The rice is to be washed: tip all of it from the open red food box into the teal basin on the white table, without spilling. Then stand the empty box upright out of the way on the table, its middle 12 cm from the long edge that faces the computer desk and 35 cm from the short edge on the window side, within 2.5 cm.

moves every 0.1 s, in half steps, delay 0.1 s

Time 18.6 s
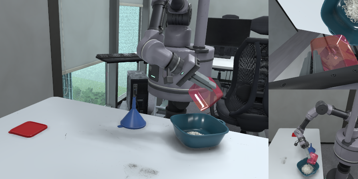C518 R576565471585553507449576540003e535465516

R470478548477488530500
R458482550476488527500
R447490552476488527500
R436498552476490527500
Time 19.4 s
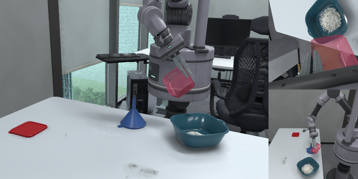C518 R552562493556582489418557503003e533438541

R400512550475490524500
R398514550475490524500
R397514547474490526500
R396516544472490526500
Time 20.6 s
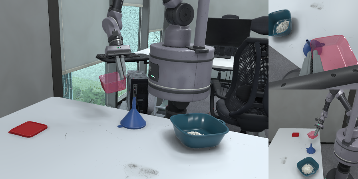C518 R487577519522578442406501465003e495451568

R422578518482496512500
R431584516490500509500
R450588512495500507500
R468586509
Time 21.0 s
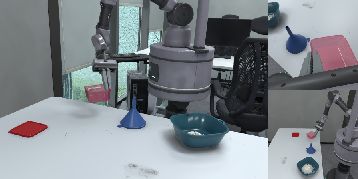C518 R472594523519573434408490462003e482471573

R483570504
R493550501
R499534502
R500524500500502500500
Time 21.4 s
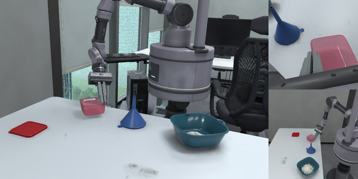C518 R469608524519573434408489462003e478482573

R500514500
R500508500
hold
hold
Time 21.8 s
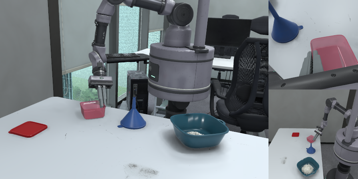C518 R469611524518573434408489463003e477484573

hold
R500502500500500500527
hold
hold
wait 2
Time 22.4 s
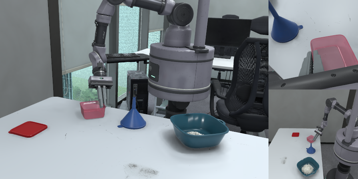C518 R469611524518573434408489463026e477484573

hold
R500496500
R499490502
R499478508500500500540
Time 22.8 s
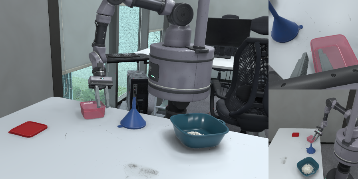C518 R469610524518573434408489463030e478483573

R498460516500500500540
R498442527500500500540
R497426540500500500540
R495422545501498498540
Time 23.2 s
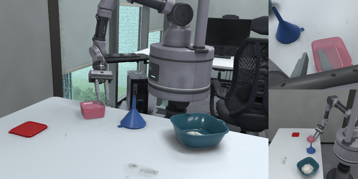C518 R469600529517573434408488463049e480472578

R492430546501498498540
R493446540499500497532
R494466530
R498482516
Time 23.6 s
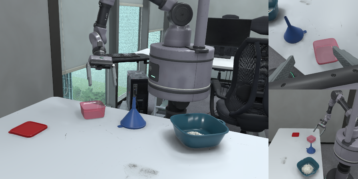C518 R467586538517573433408489464110e485462585

R500494506
R500500500500498500500
hold
R500500500
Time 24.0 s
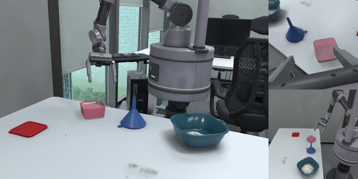C518 R467585539518573434408489463110e485462586

hold
hold
hold
hold
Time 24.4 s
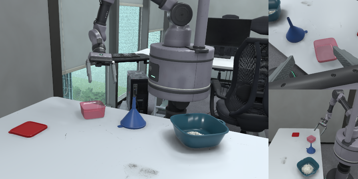C518 R467585539518573434408489462110e485462586

hold
hold
hold
hold
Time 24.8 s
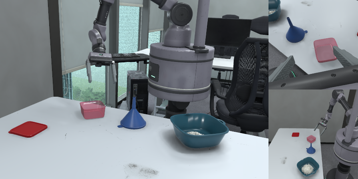C518 R467585539518573434408489462110e485462586

done
